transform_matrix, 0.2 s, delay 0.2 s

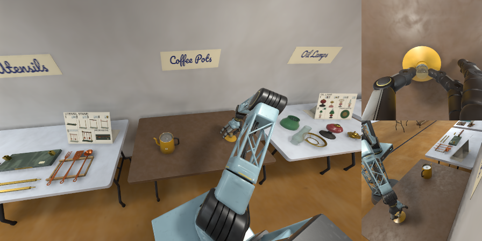R 571 -615 58, 0 4 -100, 26 97 4, 25, tips 0 -24 175, 30 95 176, 0 24 177, -30 95 176. Camera 18 169 911, 70 -31 -64, -40 -92 0
matrix: -0.967 0.256 0.004 0.571 0.256 0.966 0.037 -0.615 0.006 0.036 -0.999 0.058; gripper: 0.025; thumb: 0.000 -0.024 0.175; index: 0.030 0.095 0.176; middle: 0.000 0.024 0.177; ring: -0.030 0.095 0.176

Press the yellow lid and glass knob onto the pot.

matrix: -0.967 0.256 0.004 0.571 0.256 0.966 0.036 -0.615 0.006 0.036 -0.999 0.043; gripper: 0.010; thumb: 0.000 -0.011 0.171; index: 0.030 0.096 0.176; middle: 0.000 0.003 0.170
